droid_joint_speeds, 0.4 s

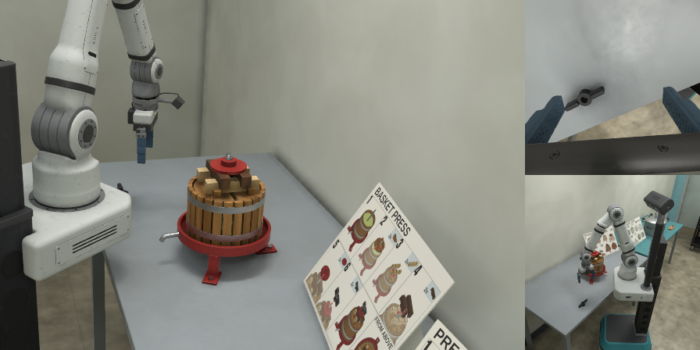R joints -13 16 138 -1 27 70, 391 75 935, -1 -1 -100, -83 -56 1, 110. Torso joints 530. Base. Camera -878 -1115 1629, 77 50 -39, 57 -82 8

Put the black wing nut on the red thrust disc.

[-0.49, 0.49, -0.25, 0.00, -0.24, -0.15, 0.00, 0.000, 0.000, 0.000, 0.000]
